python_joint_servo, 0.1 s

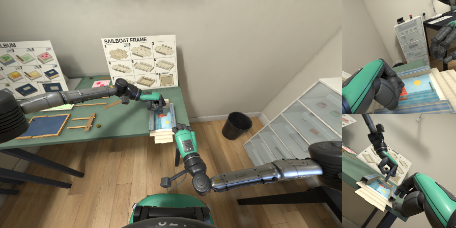R joints 62 42 -111 128 -47 -82 105, 408 -16 42, 68 20 -70, 68 17 71, 15, tips 15 32 124, 21 61 125, 4 62 125, -13 62 122, -28 64 110. L joints 87 40 -103 74 -28 46 111, 539 56 40, -20 -39 -90, -33 89 -31, 0, tips 21 -44 80, 18 -45 124, 6 -44 74, -10 -40 66, -22 -39 60. Torso joints 207. Base. Head 1 41. Camera 156 1 490, 63 1 -77, 1 -100 0
right.servo_j([1.079, 0.741, -1.944, 2.234, -0.825, -1.423, 1.826])
right.gripper.move(0.015)
right.move_thumb(0.015, 0.032, 0.124)
right.move_index(0.021, 0.061, 0.125)
right.move_middle(0.004, 0.062, 0.125)
right.move_ring(-0.013, 0.062, 0.122)
right.move_little(-0.028, 0.064, 0.110)
left.servo_j([1.525, 0.691, -1.789, 1.296, -0.488, 0.796, 1.930])
left.gripper.move(0.000)
left.move_thumb(0.021, -0.044, 0.080)
left.move_index(0.018, -0.045, 0.124)
left.move_middle(0.006, -0.044, 0.074)
left.move_ring(-0.010, -0.040, 0.066)
left.move_little(-0.022, -0.039, 0.060)
torso.move(0.207)
base.move(0.000, 0.000, 0.000)
head.move(0.013, 0.716)

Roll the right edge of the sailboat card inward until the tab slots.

right.servo_j([0.957, 0.567, -1.942, 2.169, -0.883, -1.638, 1.763])
right.gripper.move(0.019)
right.move_thumb(0.015, 0.029, 0.124)
right.move_index(0.021, 0.065, 0.125)
right.move_middle(0.004, 0.065, 0.125)
right.move_ring(-0.013, 0.066, 0.122)
right.move_little(-0.028, 0.068, 0.110)
left.servo_j([1.462, 0.623, -1.743, 1.169, -0.435, 0.887, 1.857])
left.move_thumb(0.021, -0.045, 0.080)
left.move_index(0.018, -0.047, 0.124)
left.move_middle(0.006, -0.044, 0.075)
left.move_little(-0.023, -0.039, 0.059)
head.move(0.015, 0.716)
